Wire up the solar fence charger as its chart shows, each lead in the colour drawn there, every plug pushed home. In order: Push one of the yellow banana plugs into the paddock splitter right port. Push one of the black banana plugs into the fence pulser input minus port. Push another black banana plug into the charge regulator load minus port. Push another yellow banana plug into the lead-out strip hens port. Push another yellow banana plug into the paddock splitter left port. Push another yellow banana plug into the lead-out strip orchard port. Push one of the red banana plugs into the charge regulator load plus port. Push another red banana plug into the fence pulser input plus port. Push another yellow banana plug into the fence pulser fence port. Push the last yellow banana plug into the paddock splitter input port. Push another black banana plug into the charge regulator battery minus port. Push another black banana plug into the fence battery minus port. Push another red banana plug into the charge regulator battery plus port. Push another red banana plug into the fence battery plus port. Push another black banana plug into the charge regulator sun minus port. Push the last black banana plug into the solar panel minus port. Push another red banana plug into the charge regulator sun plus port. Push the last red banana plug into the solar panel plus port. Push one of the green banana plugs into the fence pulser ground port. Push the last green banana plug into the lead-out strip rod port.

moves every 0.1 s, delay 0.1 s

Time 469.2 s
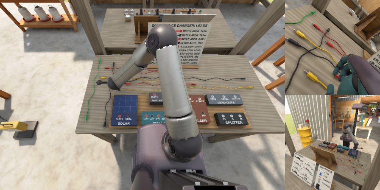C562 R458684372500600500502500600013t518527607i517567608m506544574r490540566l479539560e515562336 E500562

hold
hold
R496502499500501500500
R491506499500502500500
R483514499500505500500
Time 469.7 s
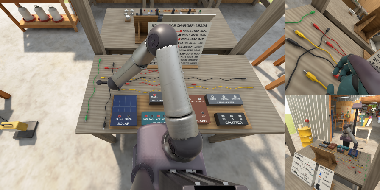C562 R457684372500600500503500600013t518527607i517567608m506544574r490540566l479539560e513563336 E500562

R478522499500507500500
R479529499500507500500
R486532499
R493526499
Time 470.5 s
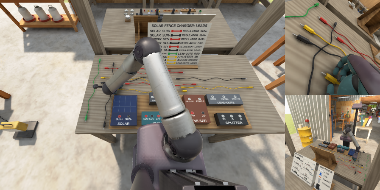C562 R449698372500600500511500599013t518527607i517567608m506544574r490540566l479539560e503576340 E500562

hold
R501500499
R501502499t499500499
R501503499
R501504499
R501499499i500500501
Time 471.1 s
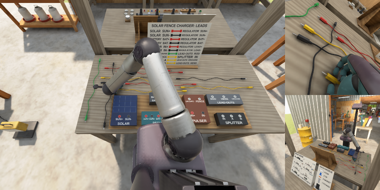C562 R449698372500600500511500599013t517528606i517566607m506544574r490540566l479539560e503577340 E500562

hold
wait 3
Ri500500502
Rt501503501i500497501
R500500499t501504501i501495501
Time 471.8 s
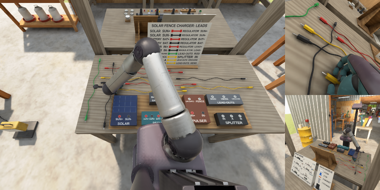C562 R449698372500600500511500599013t517528606i518566608m506544574r490540566l479539560e503576340 E500562

Ri501495500
Rt500503500i500495500
Ri500495500
Rt500502500i500495500
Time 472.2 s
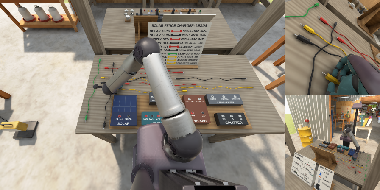C562 R449698372500600500511500599005t518532607i518560608m506544574r490540566l479539560e503577340 E500562

Ri500499500
Rt501506496i501494496m500500499r500500499l500500499
Rt502516491i503485491m500500497r500500497l500500497
Rt503523485i505479484
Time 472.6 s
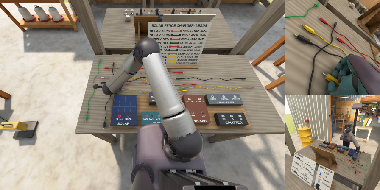C562 R449698372500600500511500599002t518534606i519558607m506544573r490540566l479539559e503577340 E500562

R501499499i505480486m500500497r500500497l501500497
R501494499t503523486i504478486m500500497r500500497
R501488499m500500497r500500497l501501498
R501478499i505478484m500500497r500500497l500501498
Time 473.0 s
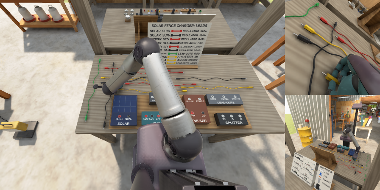C562 R449698372500600500511500599000t518536605i519557608m506544569r490540561l479539556e504576340 E500562

R501471499t503522485i505478482m500500497r500500497l500500498
R501470499m500500497l500500498
R501474499m500500497r500501498l500501498
R501483499
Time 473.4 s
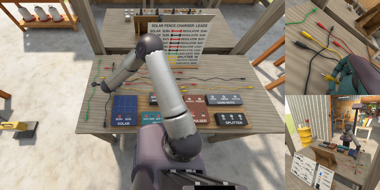C562 R449689372500600500511500599000t518536606i519556608m506544565r490540558l479540553e507569337 E500562

Rm500501498r500501498l500501499
hold
hold
R507492500500500501500r499502499l500500499
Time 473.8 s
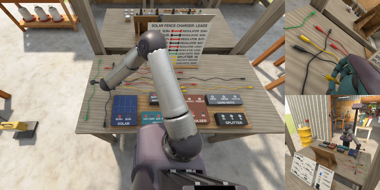C562 R449686372500600500511500599000t518536606i519557608m506545563r490541556l478541552e507568337 E500562

R515483500499499503500
R529468500499499506500
R542455500499498509500
R551445500500499512500
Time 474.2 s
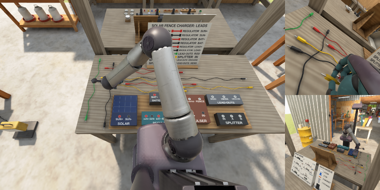C562 R455679372496600499510501599000t518536606i519557608m506545563r490543556l478541551e517558334 E500562

R556440499500499515500
R557439499501499517500
R558439499502499518500
R558439499503498518500
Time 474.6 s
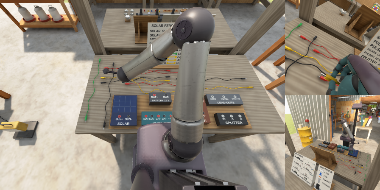C562 R472659372478598500509502600000t518536606i519557608m506545563r490543556l478541551e538540317 E500562

R556441499503498518500
R548450498503498515500
R540460498502498512500
R534467498502498510500
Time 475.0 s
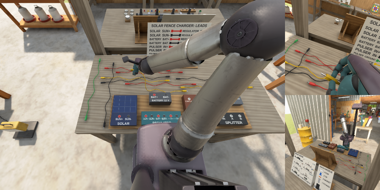C562 R489640373459591504507499600000t518536606i519557608m506545563r490543556l478541551e550529294 E500562

R533467499502498509500
R534465499502498509500
R538460500502497508500e511495457
R543453500502495508500e492492454
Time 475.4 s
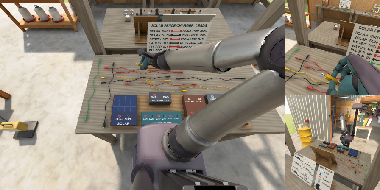C562 R499628372449586505505497600000t518536606i519557608m506545563r490543556l478541551e558528281 E500562

R549447501502494507500t503521486i505478480e472490456
R552442501501492506500e460490466
R554440501500492503500e459493479
R555438501498491500500e471496490
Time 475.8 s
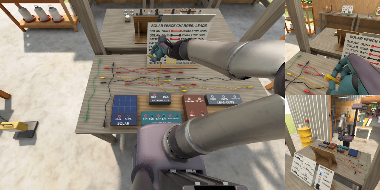C562 R515610373443582503497495600000t518536606i519557608m506545563r490543556l478541551e546525268 E500562

R555437501497491497500e489499496
R556436501496492495500
R556436501497494493500
R556436500498496492500
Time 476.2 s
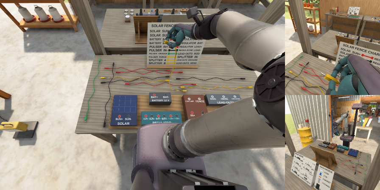C562 R533589373446584495487498599000t518536605i519557608m506545563r490543556l478541551e544524267 E500562

R555436500499498490500
R555436500500500490500
R553439500500502489500
R548444500501503490500
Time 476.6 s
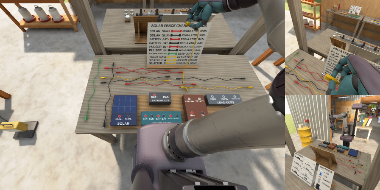C562 R552568373456590493485501599000t518536605i519557608m506545563r490543556l478541551e551525268 E500562

R539454500502503491500
R528466499502502493500t503521488i505477480
R518479499
R508489499
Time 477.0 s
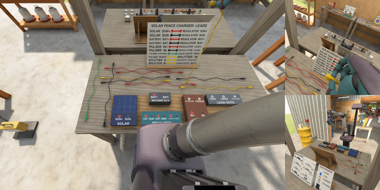C562 R565553373465594495488500599000t518536606i519557608m506545563r490543556l478541551e556526269 E500562

hold
hold
R500499499
hold
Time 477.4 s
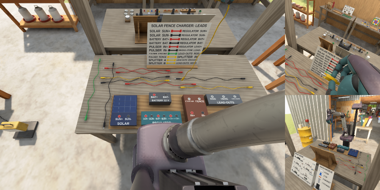C562 R566551373466594496488500599000t518535606i519556608m506545563r490543556l478541551e557527270 E500562

hold
hold
hold
hold
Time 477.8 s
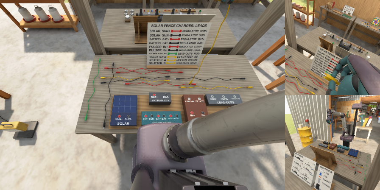C562 R566551373466594496488500599000t518535606i519556608m506545563r490543556l478541551e557527270 E500562

hold
hold
hold
hold
